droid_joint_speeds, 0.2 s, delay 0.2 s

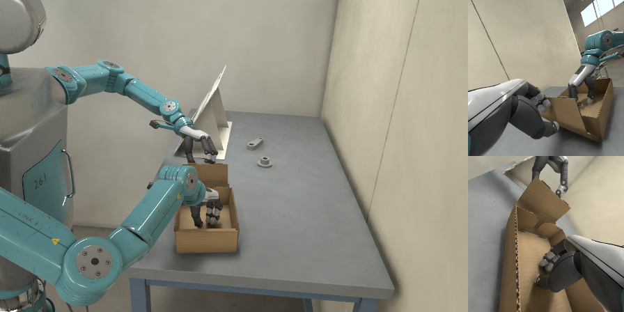R joints 65 13 -68 93 46 -62 15, 504 75 19, 5 7 -100, 56 82 9, 21, tips 15 29 124, 21 65 126, 4 65 126. L joints 62 83 -72 116 133 -15 -36, 475 246 103, 16 -56 -82, -80 41 -44, 33, tips 15 -24 124, 21 -74 125, 4 -70 125. Torso joints 270. Base. Camera 550 -788 618, 2 91 -42, 100 0 5

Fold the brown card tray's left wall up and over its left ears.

[0.00, 0.00, 0.00, 0.00, 0.00, 0.00, 0.00, 0.77, 0.000, 0.000, 0.000, 0.000, 0.000, 0.000, 0.000, 0.000, 0.000, -0.33, -0.17, 0.36, -0.14, 0.40, -0.25, -1.04, 0.53, 0.000, 0.011, 0.000, 0.000, -0.012, 0.004, 0.000, -0.010, 0.000, 0.000, 0.000, 0.000, 0.00]
